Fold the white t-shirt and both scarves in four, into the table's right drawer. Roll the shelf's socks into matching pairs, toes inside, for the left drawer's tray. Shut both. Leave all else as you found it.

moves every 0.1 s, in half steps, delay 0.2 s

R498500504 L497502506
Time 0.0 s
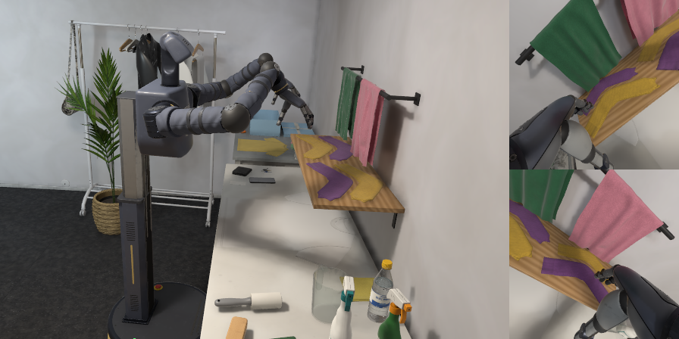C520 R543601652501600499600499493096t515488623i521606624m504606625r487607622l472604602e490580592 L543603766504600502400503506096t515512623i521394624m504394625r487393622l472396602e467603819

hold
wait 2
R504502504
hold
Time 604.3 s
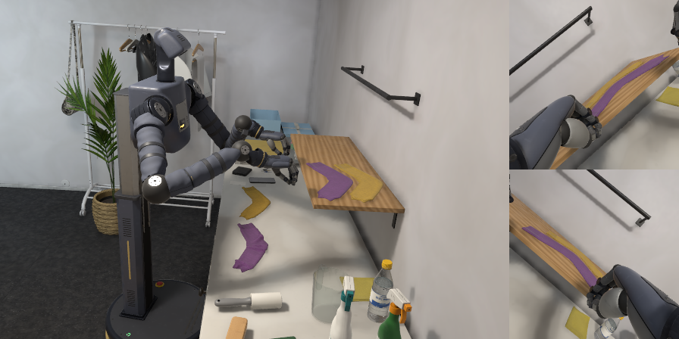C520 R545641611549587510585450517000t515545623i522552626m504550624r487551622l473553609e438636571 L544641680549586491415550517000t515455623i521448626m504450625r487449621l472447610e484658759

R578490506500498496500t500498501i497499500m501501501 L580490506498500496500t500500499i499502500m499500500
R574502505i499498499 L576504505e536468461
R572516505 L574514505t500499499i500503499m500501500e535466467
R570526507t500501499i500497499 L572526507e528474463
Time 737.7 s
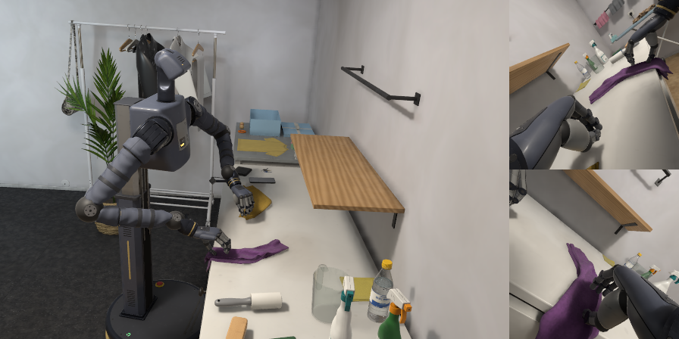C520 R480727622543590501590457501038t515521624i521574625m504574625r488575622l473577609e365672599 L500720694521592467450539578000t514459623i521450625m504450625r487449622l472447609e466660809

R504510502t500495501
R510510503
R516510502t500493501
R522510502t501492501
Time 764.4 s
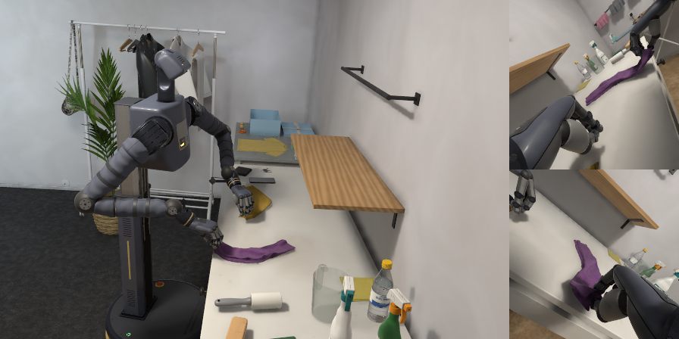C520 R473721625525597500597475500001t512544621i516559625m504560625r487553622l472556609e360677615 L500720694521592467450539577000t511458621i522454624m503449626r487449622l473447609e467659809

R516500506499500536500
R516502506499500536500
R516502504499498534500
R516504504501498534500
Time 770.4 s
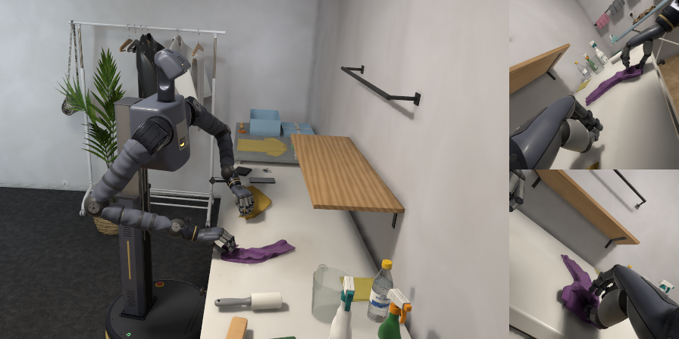C520 R486726625566575500575434501022t515530623i521566625m504567625r487566622l472568609e361681628 L500720694521592467450539577000t512457622i522451625m503449626r487449622l473447609e467659809

R496510502500500496500t500499501m500496500
R496508502500500496500t499496503i500498501m500496501r500497500l500497500
R498506504t500499501i500499500m500498500r500497500l500496500
R498508504500500498500t501513496i500491497m500495498r500495500l500495500
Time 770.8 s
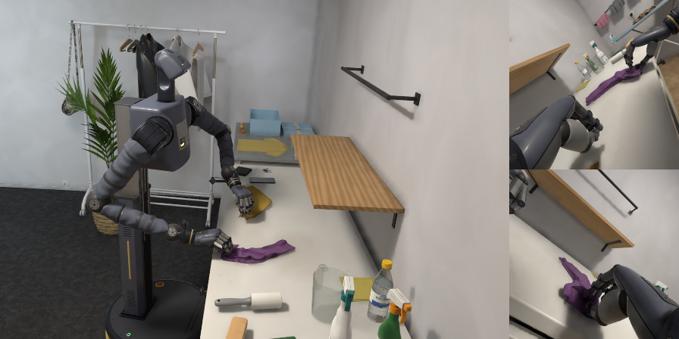C520 R485727625570572500572430501012t516535623i521561625m504563625r487562622l473564609e361682634 L500720694521592467450539577000t512457622i522451625m503449626r487449622l473447609e467659809

R498508502498500496500t503528487i499483493m500491496r500494500l500494500 Li499501500
R498508502t505534481i499479491m501489495
R500504504500500498500t504529483i499482492 Lt500500501
R502502504500500502500t505526485i498481492 Lt500499500
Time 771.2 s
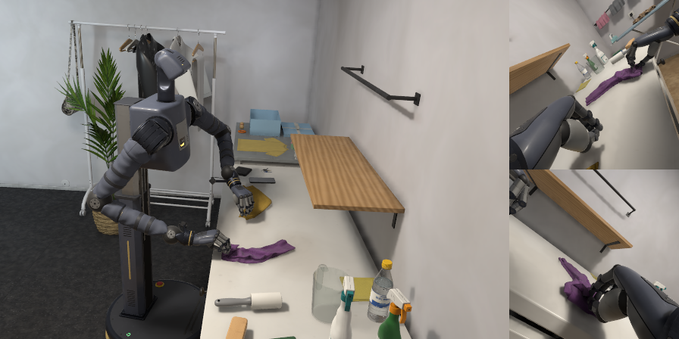C520 R484728625571570500570429501000t515546620i522557624m504554622r487555622l472557610e361682636 L500720694521592467450539577000t512457622i522452625m503449626r487449622l473447609e467659809

R504502502501500512500t504518489m500496499r500498500l500499500 Lt500499500
R504500502500500524500t504515492i496483493l500498500 Lt500500499
R506500505499500532500t505511495i499484494m500496500r500498500
R506500505499500534500t504507498i500486495m500497501l500498500
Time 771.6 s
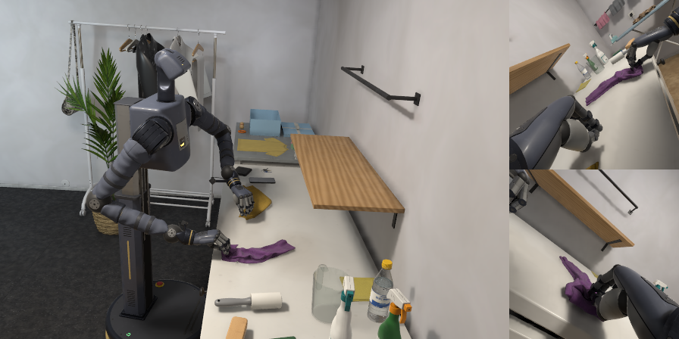C520 R484728625565576500576435500000t513552618i520557625m504555622r487553622l472556610e361681629 L500720694521592467450539577000t511457622i522452625m503449626r487449622l473447609e467659809

R506502505501500534500t503503499i499489496r500498500
R505502507501500534500t502499501i498491497m500499501l500498500e547474370
R507504507499500534500t502496503i498493498r500498500
R506504505499500536500t502494503i499494498m500501501
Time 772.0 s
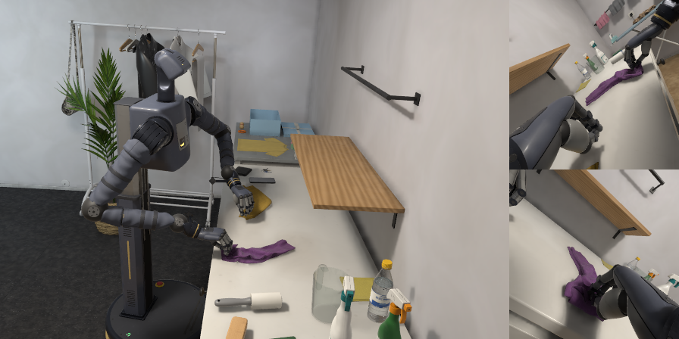C520 R485728625544590501590456500000t514551619i522556625m504554624r487552622l472554610e367679607 L500720694521592467450539577000t511458621i522452625m503449626r487449622l473447609e467659809

R506504503499500536500t502493504i499495499
R506506503499500536500t502493503r500499500l500499500
R506506505499500536500t501495502i499498499
R504506504499500536500i500498499r500499500l500499500
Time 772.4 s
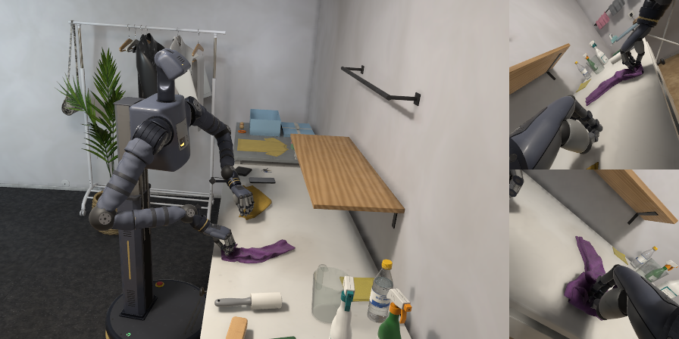C520 R485728626520598500598480501000t514545622i521554626m504554624r487550622l472552610e382678592 L500720694521592467450539577000t511458621i522452625m503449626r487449622l473447609e467659809

R504506502499500536500t501497501m500501501
R506508503499500536500t501497501
R506508503499500536500t501497501i499500500m500502501r500502500l500502500
R504508504501500534500t500495501i500504500m500505501r500507500l500506500
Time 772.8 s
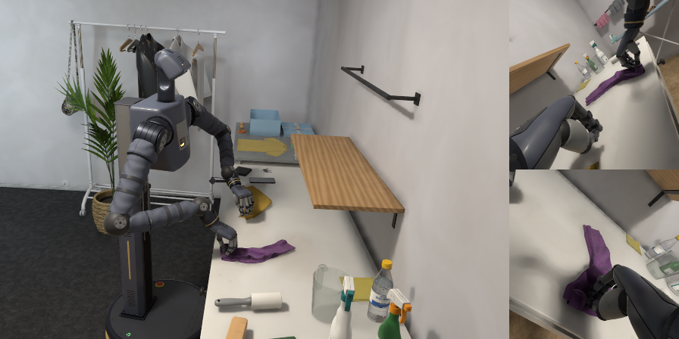C520 R485728626494600499600506501000t515542623i521554625m504553624r487549622l472551610e396680587 L500720694521592467450539577000t511458621i522452625m503449626r487449622l473447609e467659809

R502508504501500528500t500494501i500506501m500506502r500508500l500510500
R500508502500500520500t500494501m500506502r500509500l500507500
R498508502498500518500t500495500i500507500m500508502r500507500l500507500
R498508504498502518500i500507500m500509502
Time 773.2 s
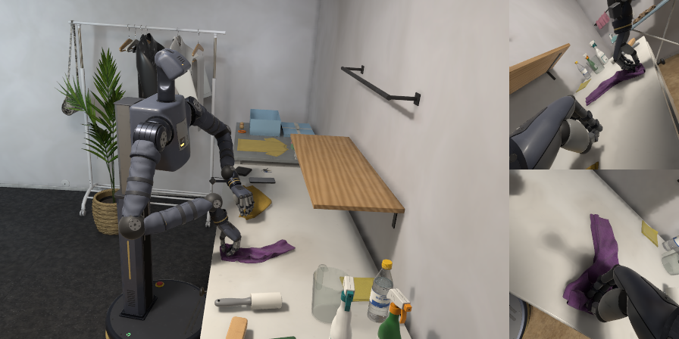C520 R485728626475597500597525501006t515536624i521557625m504556624r487557622l472560609e407681587 L500720694521592467450539577000t511458621i522452625m503449626r487449622l473447609e467659809

R498508504500502518500t500496500i500509500m500511502r500504500l500505500
R498506504500500518500t500496500i500508501m500511502r500504500l500504500
R498506504500500518500t500496500i500509501m500512502r500504500l500504500
R498508504500500516500t500495500i500509501m500512502r500505500l500504500
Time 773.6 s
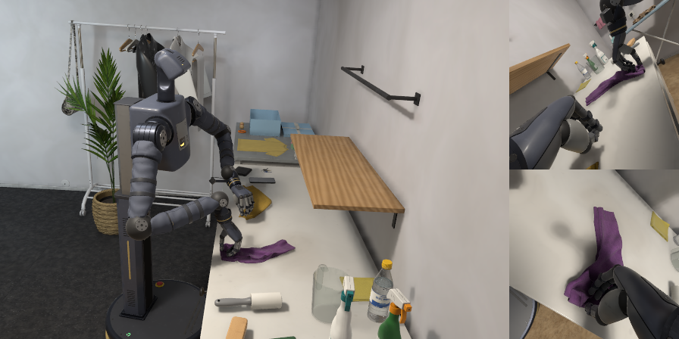C520 R484727626463593499593537500017t515531624i521564625m504562624r487563622l472565610e413682588 L500720694521592467450539577000t511458621i522452625m503449626r487449622l473447609e467659809

R498508504i500508500m500511502l500504500
R496508504t500495500i500509500m500513502r500505500l501505500
R494508503500500500500
R496508504500500498500t500495500i500509501m500514502r500504500l500504500
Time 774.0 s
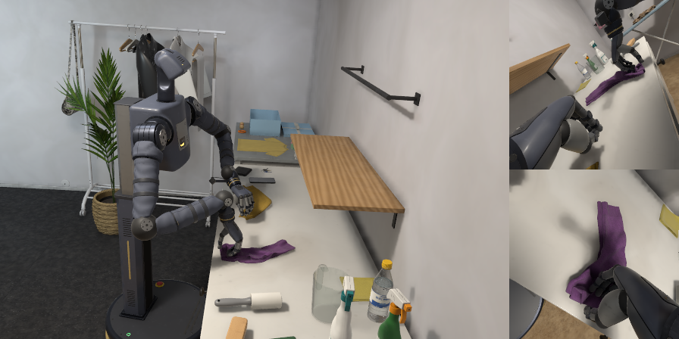C520 R483726626457590499590543501028t515526624i521570625m504569624r487568622l472570610e416682588 L500720694521592467450539577000t511458621i522452625m503449626r487449622l473447609e467659809

R496510504
R496510504t501495500i500507501m500514502r500504500l500504500
R496510504500502498500
R496510502
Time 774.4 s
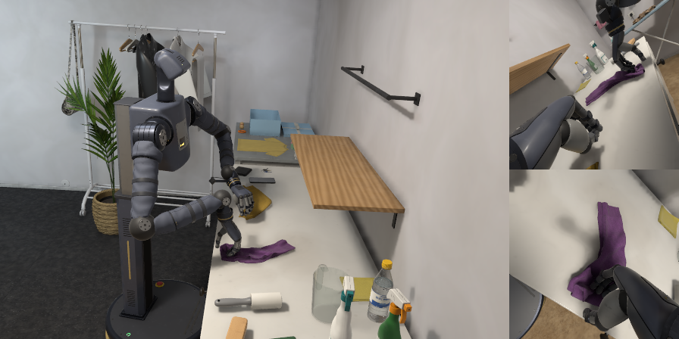C520 R482726626458591499591542501039t515521624i521576625m504574624r487573622l472574610e414682588 L500720694521592467450540577000t511458621i522452625m503449626r487449622l473447609e467659809

R498510502t500499500m500510503
Ri500502500
Ri500501500
Ri500499500m500508503
hold
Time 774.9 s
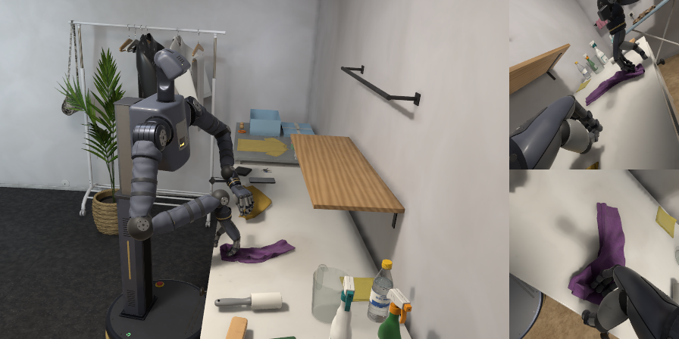C520 R482725626460591499591540500043t515519624i521577625m504576625r487575622l473576610e413681587 L500720694521592467450540577000t511458621i522452625m503449626r487449622l473447609e467659809

Ri500498500m500508503
R500512504t500499500i500499500m499509502r500501500l500502500
R490512503500500500500
R480512504500500498500t500498500i500501500m499511502r500502500l500502500
R472512503500500498500
R469514505502500498500t500498500m500510502r500503500l500502500
R469514505502500498500i499500500
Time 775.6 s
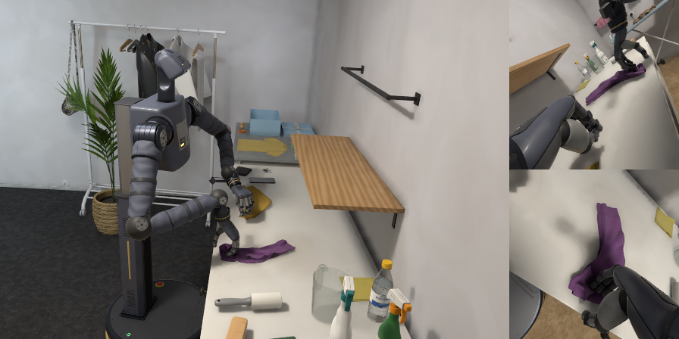C520 R480725626462592499592538500046t515518624i521578625m504579626r487576622l473578610e409680586 L500720694521592467450539577000t511458621i522452625m503449626r487449622l473447609e467659809

R472514503500500498500t500497500i499501500r500503500l500503500
R473514505500500498500t500498500
R475514506500500498500t500497500i500501500m500508501r500502500l500502500
R480514504m500507501
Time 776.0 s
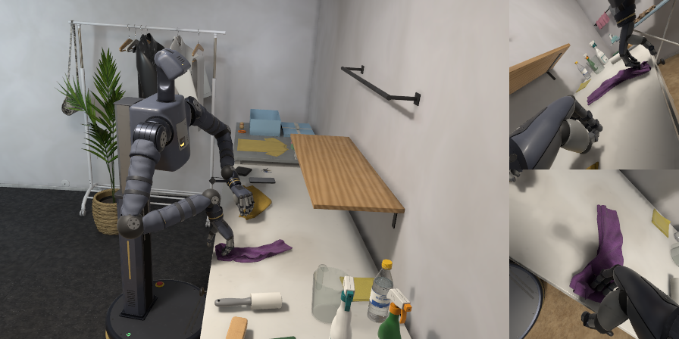C520 R474725626465594499594535500050t515516624i521580625m504581626r487579622l472581610e403678584 L500720694521592467450539577000t511458621i522452625m503449626r487449622l473447609e467659809

R480514504500500500500t500498500i500501500m500507501r500502500l500502500
R483514504500500498500
R485514505500500498500t500498500i500501500r500502500l500502500
R487514505501500494500m501503501e459460470
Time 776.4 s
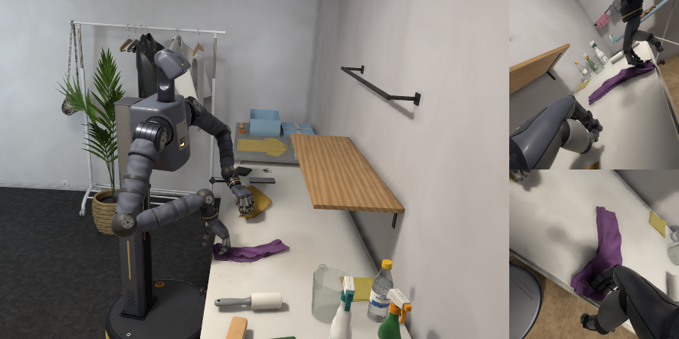C520 R471725626469595499595531500055t515513624i521582625m504585626r487581622l472583610e398677583 L500720694521592467450539577000t511458621i522452625m503449626r487449622l473447609e467659809

R489516505501500486500i500499500
R489518505502500480500m501501501
R490518503500500476500i500498500
R489522505501500472500m500500501
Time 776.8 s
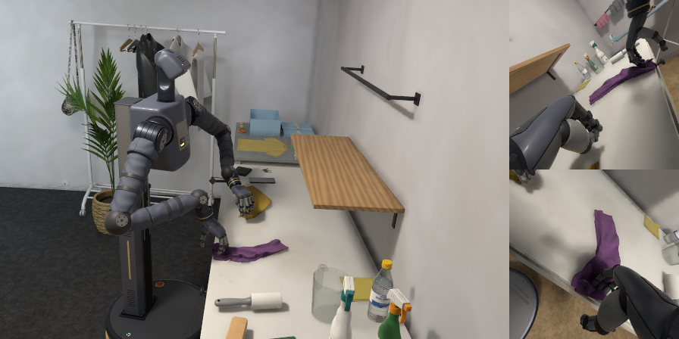C520 R469726626478598500598522500058t515512624i521583625m504586626r487582622l472584610e391674582 L500720694521592467450539577000t511458621i522452625m503449626r487449622l473447609e467659809

R491524505501500470500m500499501
R491524505501500470500
R490526503501500472500m500499500
R490526503501498472500m500499500
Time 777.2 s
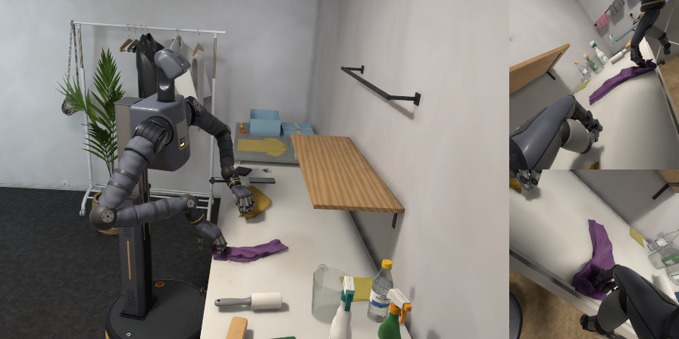C520 R469728626500600500600500500057t515512624i521582625m504584626r487582622l472584610e378670586 L500720694521592467450539577000t511458621i522452625m503449626r487449622l473447609e467659809

R491524505499498472500t500501500i500499500m500498500r500499500l500499500
R492522503499500474500t500504500i500498500m500499500r500495500l500495500
R492518503500500476500t500502500m500499500r500498500l500500499
R494516503500498482500t500505500i500497500m500498500r500496500l500496499
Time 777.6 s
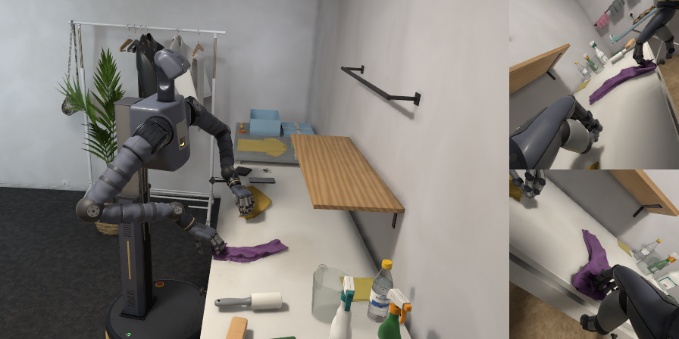C520 R469730626523597500597477500056t515512624i521582625m504584625r487582622l472584610e364669596 L500720694521592467450539577000t511458621i522452625m503449626r487449622l473447609e467659809

R498514502499500486500t501517497i500490499m500494499r500497500
R502512502499500488500t500503500i500495500m500495500l500497500
R502512504499500490500t500502500i500495500m500495500r500496500l500497500
R502512502499500490500i500496500m500496501
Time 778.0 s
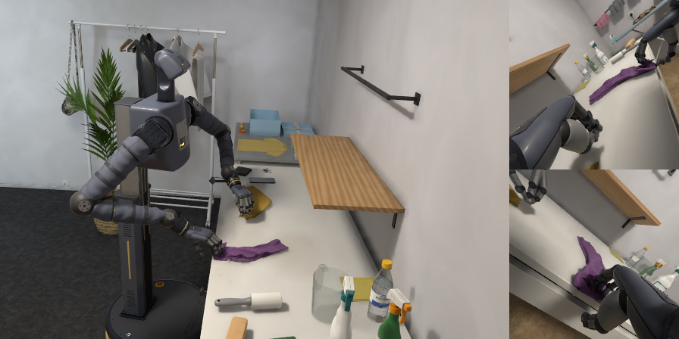C520 R469731626537593500593463500042t515523623i521578625m504581624r487577622l472579609e357670606 L500720694521592467450539577000t511458621i522452625m503449626r487449622l473447609e467659809

R502512502499500488500t500501500i500495500m501496500r500495500l500495500
R502510502499498488500t500502500i500495500m501496500
R502510502499498490500t500503500i500496500m500496500r500495500l500495500
R504510502501500494500t500503500i500496500
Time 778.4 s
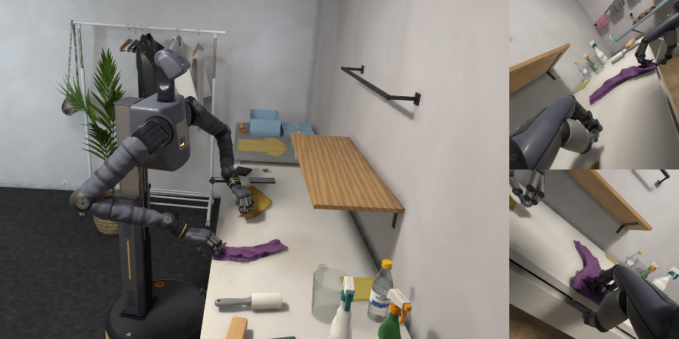C520 R470731626545589500589455500040t515521624i521575625m504577625r487573622l472575609e354672616 L500720694521592467450539577000t511458621i522452625m503449626r487449622l473447609e467659809

R504510502500500498500t500503500i500496500m500496500r500496500l500496500
R504506502499500508500t500503500i500496500m500496501
R504504502498500520500t500503500i500496500r500497500l500496500
R506502503497498526500t500503500i500496500m500496501e547474368
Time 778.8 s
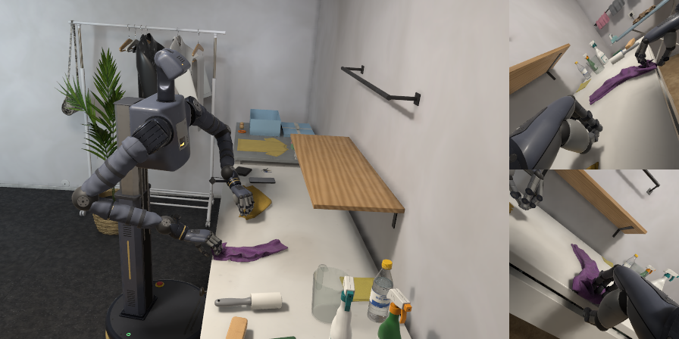C520 R472731626549587500587451500032t515524624i521571625m504573624r487568622l472571609e355673617 L500720694521592467450540577000t511458621i522452625m503449626r487449622l473447609e467659809

R506502503499498528500t500503500i500496500m501496500r500497500l500497500
R506502503499500528500t500503500i500496500m501496500
R506502505499500528500t500503500i500495500m500496500r500497500l501497500
R506504505498500522500t500503500m500496500
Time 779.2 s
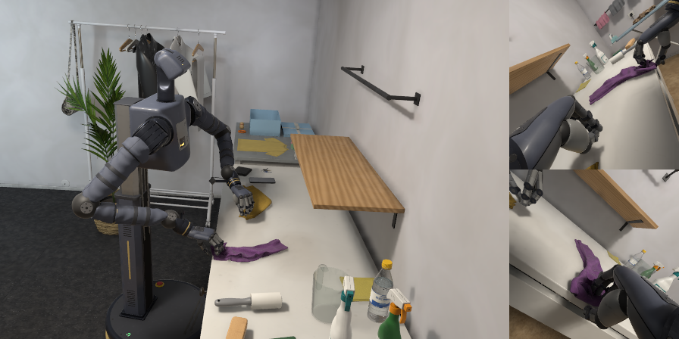C520 R472730626534594500594466500026t515528624i521567625m504569625r487565622l472567609e365670596 L500720694521592467450539577000t511458621i522452625m503449626r487449622l473447609e467659809

R504506502498500516500t500503500i499495500m500496500r500497500l500497500
R504506502501500514500t500503500m500496501
R504506502501500514500t499503500i500496500r500497500l500498500
R504506504499500514500m500496500
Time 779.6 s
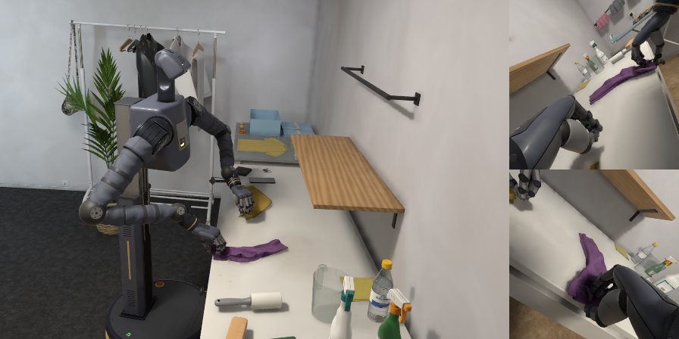C520 R473729626521598500598479500019t516531624i521563626m504566625r487562622l472564609e374670588 L500720694521592467450539577000t511458621i522452625m503449626r487449622l473447609e467659809

R502508504499500512500t500503499i500496499m500499500r500496500l500496500
R500510504499500508500t502519493i499488496m501495498r500496500l500496500
Rt504531486i499482493m501492497l500496500
Rt504529486i499482493m501492497
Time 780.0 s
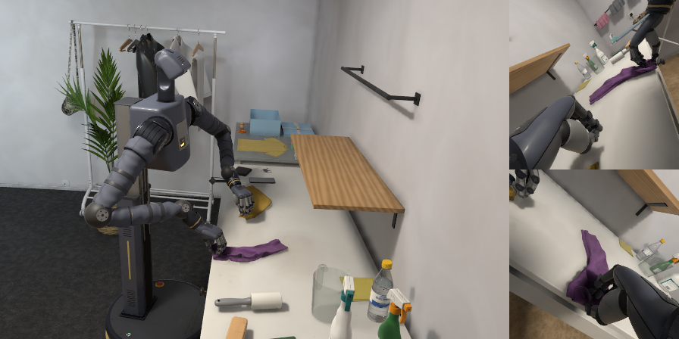C520 R474728626513599500599487500013t515534624i521560625m504563625r487559622l472561609e378671586 L500720694521592467450539577000t511458621i522452625m503449626r487449622l473447609e467659809

Rt503523488i499483493m500494498
Rt504523487i498481491m500495498r500499500l500499500
Rt505523487i497480491m500496499r500498500l500498500
Rt505522487i497479491m500495499
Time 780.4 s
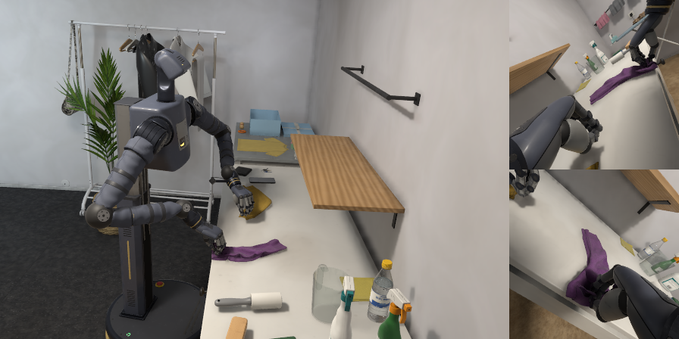C520 R474729626512599500599488500000t515548619i523557625m505555622r487556622l472558609e378671586 L500720694521592467450539577000t511458621i522452625m503449626r487449622l473447609e467659809

Ri497478490r500498500l500498500
Rt508522487i502476490m500494498r500498500l500498500
Rt509523487
Ri498476490r500498500l500498500
